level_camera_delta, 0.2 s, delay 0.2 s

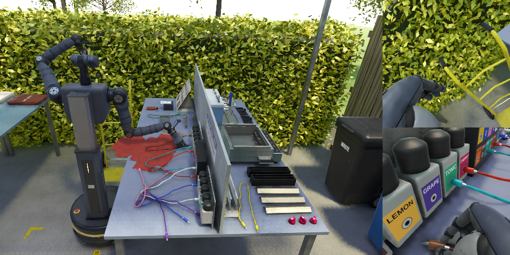R -4 1061 1780, 58 79 23, 33 3 -94, 0, tips 15 36 123, 16 57 125, 6 44 66, -10 41 58, -21 40 53. L -899 492 2194, 0 100 0, 6 0 -100, 96, tips 15 12 123, 21 -106 124, 4 -106 125, -13 -107 122, -28 -104 102. Base. Camera 1081, 2 45 89, 100 -4 0

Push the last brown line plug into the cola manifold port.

R493446454499525499500t502517494i504481492m500501496r500501498l500501499 L499500500500500500500 B500500500
